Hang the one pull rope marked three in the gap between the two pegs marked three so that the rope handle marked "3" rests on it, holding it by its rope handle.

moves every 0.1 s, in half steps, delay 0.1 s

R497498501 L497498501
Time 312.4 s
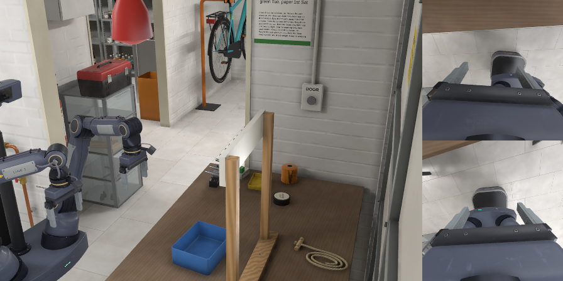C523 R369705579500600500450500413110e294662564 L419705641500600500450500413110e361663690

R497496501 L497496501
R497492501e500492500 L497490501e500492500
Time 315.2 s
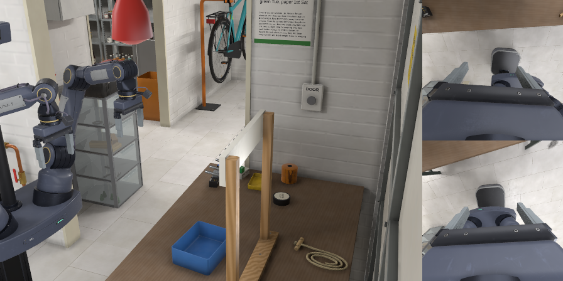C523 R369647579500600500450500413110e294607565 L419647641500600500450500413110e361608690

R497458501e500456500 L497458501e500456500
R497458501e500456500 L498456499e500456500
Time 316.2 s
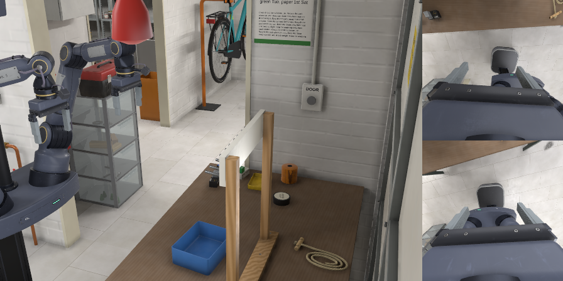C523 R369629579500600500450500413110e294585564 L419629641500600500450500413110e361586690

hold
hold
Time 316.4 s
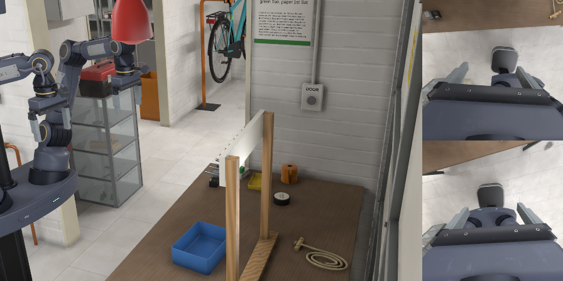C523 R369628580500600500450500413110e294584564 L419628641500600500450500413110e361586690

L497496501
B502500502
B506502508
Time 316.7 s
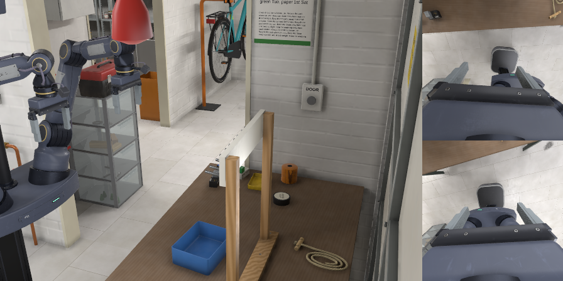C523 R370628580500600500450500413110e294584564 L419628641500600500450500413110e361586690

R498498499 B512504516
L502500501 B519505524
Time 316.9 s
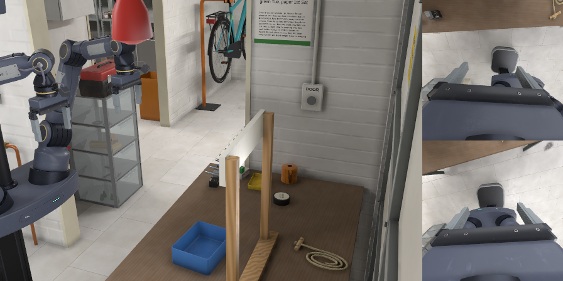C523 R371628580500600500451500413110e298584564 L420628642500600500451500413110e362586691

B525507532
B530509539
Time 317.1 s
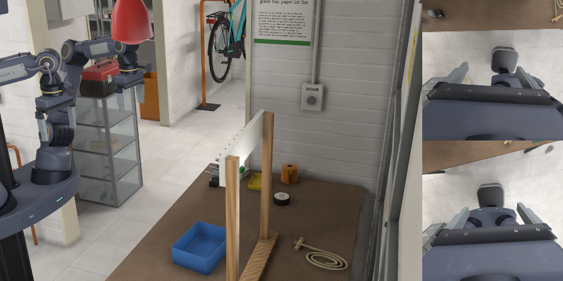C523 R378628582500600500455500411110e307584563 L425628646500600500455500411110e365586692

B535511546
B540512553
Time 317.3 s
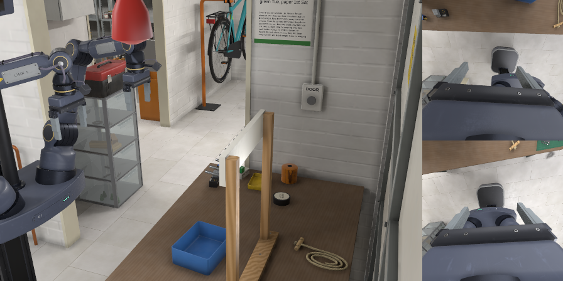C523 R388628585500600500460500408110e318584562 L431628652500600500460500408110e368586695

B545514560
B549516564
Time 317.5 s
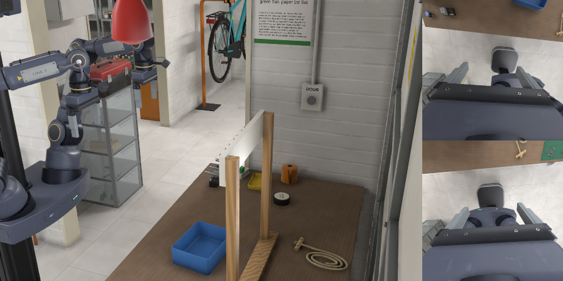C523 R401628591500600500468500405110e334584562 L438628661500600500468500405110e373586699

B554517570
B558519575
